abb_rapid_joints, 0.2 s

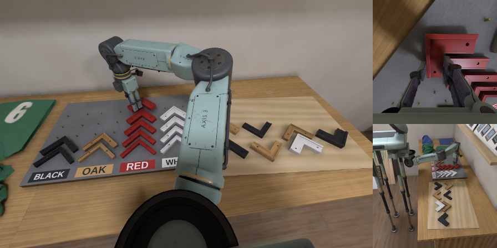R joints 26 108 -97 85 -72 85 103, 777 160 59, 0 0 -100, -72 -69 0, 35. Torso joints 621. Base. Head -8 50. Camera 232 -11 526, 64 -9 -77, -14 -99 0
MoveAbsJ [26.3,107.5,-96.7,84.7,-72.2,85.3,102.9], vmax, fine, tool0;
g_MoveTo 35.4;
Set_torso [620.7];
Set_base [0.0,0.0,0.0];
Set_head [-8.1,49.9];

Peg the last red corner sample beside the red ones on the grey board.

MoveAbsJ [26.2,107.3,-96.9,84.5,-72.4,85.2,102.8], vmax, fine, tool0;
g_MoveTo 25.5;
Set_base [0.0,-0.1,0.0];
Set_head [-8.0,49.9];
